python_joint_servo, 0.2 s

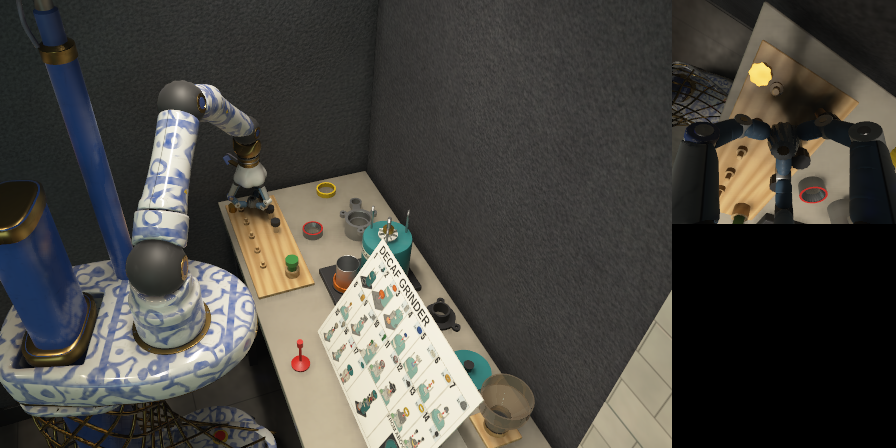R joints -84 52 -14 87 16 43 47, 200 511 853, 1 0 -100, 96 29 1, 31, tips 0 -25 132, 21 12 132, -19 11 132. Torso joints 576. Base. Camera 330 -799 1957, 6 74 -67, 100 -6 2
arm.servo_j([-1.471, 0.905, -0.245, 1.517, 0.276, 0.749, 0.817])
arm.gripper.move(0.031)
arm.move_thumb(0.000, -0.025, 0.132)
arm.move_index(0.021, 0.012, 0.132)
arm.move_middle(-0.019, 0.011, 0.132)
torso.move(0.576)
base.move(0.000, 0.000, 0.000)

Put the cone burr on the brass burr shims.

arm.servo_j([-1.451, 0.795, -0.264, 1.547, 0.248, 0.832, 0.799])
arm.gripper.move(0.016)
arm.move_thumb(0.000, -0.018, 0.129)
arm.move_index(0.011, 0.006, 0.126)
arm.move_middle(-0.010, 0.005, 0.126)
